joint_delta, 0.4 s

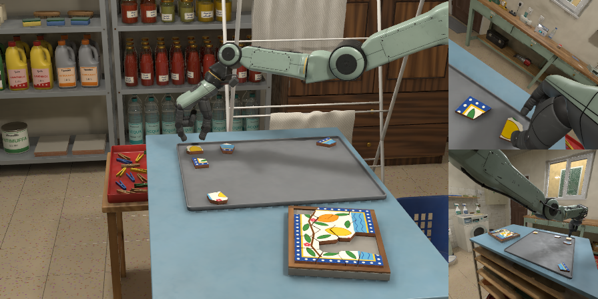R joints -6 56 37 23 -63 -31, 857 169 58, -5 7 -100, 83 56 0, 20, tips 19 29 149, 20 83 150, 8 53 89, -13 49 80. Torso joints 635. Base. Camera 53 1732 758, 38 -84 -39, -91 -41 1

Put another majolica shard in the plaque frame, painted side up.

R500494476504536494499t500500500i500500500m499500500r500500500
